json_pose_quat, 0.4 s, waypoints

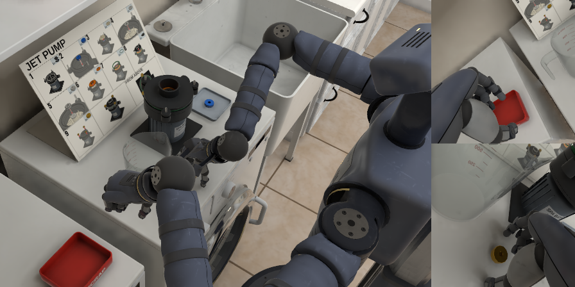R 474 39 16, 0 0 -100, 97 -26 0, 49, tips 15 3 124, 15 91 126, 6 43 74, -10 41 64, -21 39 58. L 465 321 215, 0 0 -100, -100 0 0, 25, tips 15 -19 125, 15 -75 125, 6 -43 74, -10 -40 66, -22 -39 59. Base. Camera 118 760 1059, 26 -61 -75, -87 -49 11
{"right": {"position": [0.474, 0.039, 0.016], "rotation": [0.000, 0.794, 0.608, 0.000], "gripper": 0.049, "thumb": [0.015, 0.003, 0.124], "index": [0.015, 0.091, 0.126], "middle": [0.006, 0.043, 0.074], "ring": [-0.010, 0.041, 0.064], "little": [-0.021, 0.039, 0.058]}, "left": {"position": [0.465, 0.321, 0.215], "rotation": [0.000, 0.707, -0.707, 0.000], "gripper": 0.025, "thumb": [0.015, -0.019, 0.125], "index": [0.015, -0.075, 0.125], "middle": [0.006, -0.043, 0.074], "ring": [-0.010, -0.040, 0.066], "little": [-0.022, -0.039, 0.059]}, "base": [0.000, 0.000, 0.000]}

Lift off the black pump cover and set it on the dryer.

{"right": {"position": [0.475, 0.039, 0.020], "ring": [-0.010, 0.040, 0.066], "little": [-0.021, 0.039, 0.059]}, "left": {"thumb": [0.014, -0.019, 0.124], "index": [0.016, -0.075, 0.125], "middle": [0.006, -0.043, 0.075], "little": [-0.021, -0.039, 0.060]}}
